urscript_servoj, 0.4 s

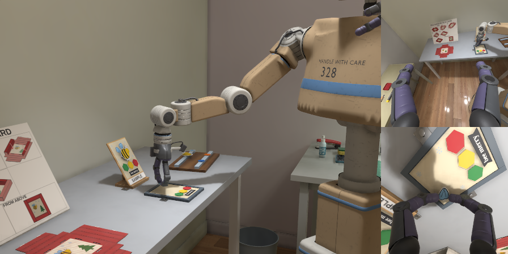R joints 43 12 9 44 -19 -85 -78, 505 -393 29, 3 -2 -100, 13 99 -2, 16, tips 0 -18 129, 0 15 130. L joints 95 72 -24 142 -79 19 -148, 348 237 537, 68 -57 -46, -71 -67 -21, 126, tips 0 75 146, 0 -74 147. Torso joints 633. Base. Camera 1108 801 484, -51 -84 -19, -86 52 0
servoj([0.7436, 0.2025, 0.1611, 0.7688, -0.3346, -1.4855, -1.3571]) # right
rq_move(222) # right
set_thumb([0.000, -0.018, 0.129]) # right
set_index([0.000, 0.015, 0.130]) # right
servoj([1.6530, 1.2495, -0.4186, 2.4804, -1.3788, 0.3339, -2.5768]) # left
rq_move(0) # left
set_thumb([0.000, 0.075, 0.146]) # left
set_index([0.000, -0.074, 0.147]) # left
set_torso([0.633])
set_base([0.000, 0.000, 0.0000])

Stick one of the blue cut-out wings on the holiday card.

servoj([0.8120, 0.2110, 0.1414, 0.6246, -0.3155, -1.4417, -1.3909]) # right
rq_move(230) # right
set_thumb([0.000, -0.017, 0.129]) # right
set_index([0.000, 0.012, 0.129]) # right
servoj([1.6527, 1.2498, -0.4184, 2.4798, -1.3783, 0.3352, -2.5777]) # left
set_base([0.000, 0.000, 0.0004])
